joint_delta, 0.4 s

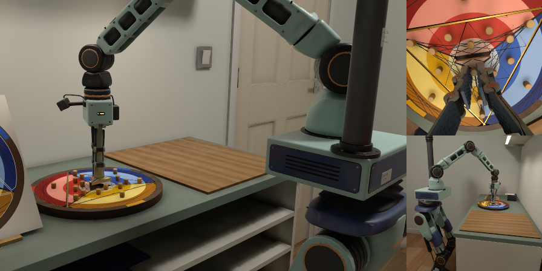R joints -36 49 -5 85 6 46 -37, 512 304 67, 0 0 -100, 91 -41 0, 10. Torso joints 398. Base. Camera -410 918 410, 66 -72 -22, -73 -68 4

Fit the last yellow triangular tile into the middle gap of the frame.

R502509504498502491497496 B500500500
